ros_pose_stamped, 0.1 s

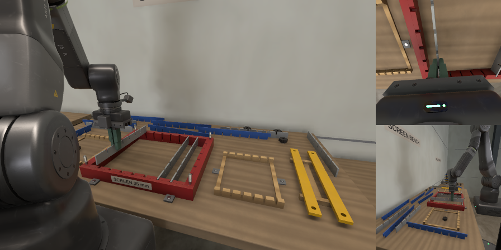R 374 125 68, -5 0 -100, 2 -100 0, 4. Base. Camera -61 -279 345, 88 30 -36, 31 -95 -2
pose: {position: {x: 0.3737, y: 0.1252, z: 0.0683}, orientation: {x: 1.000, y: 0.009, z: -0.024, w: 0.000}}
gripper: {position: 0.0038}
base: {forward: 0.0000, left: 0.0000, turn_left: 0.000}

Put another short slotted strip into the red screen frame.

pose: {position: {x: 0.3774, y: 0.1249, z: 0.0648}, orientation: {x: 1.000, y: 0.006, z: -0.021, w: -0.002}}
gripper: {position: 0.0000}
